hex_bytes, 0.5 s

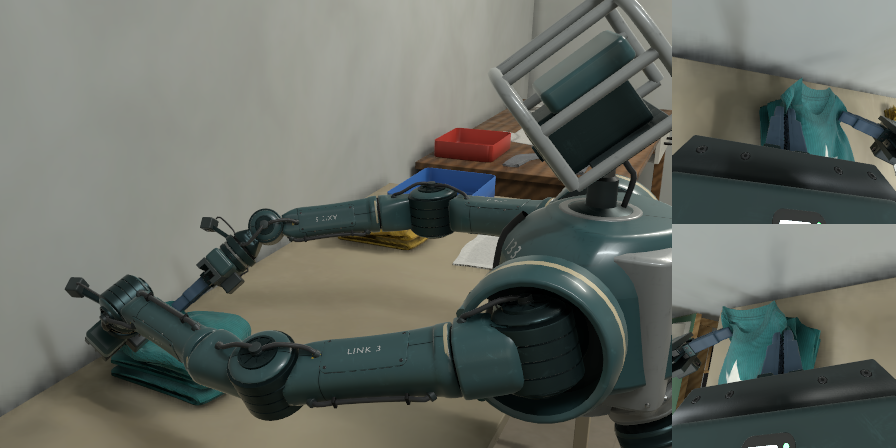R -276 594 1394, -74 63 -25, 8 45 89, 3. L -351 597 1257, -27 63 73, 64 -45 62, 3. Base. Camera 676, 0 30 95, 100 0 0

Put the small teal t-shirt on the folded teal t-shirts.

7FC80080480280780AD137FF80180081180D7F2D09800800800
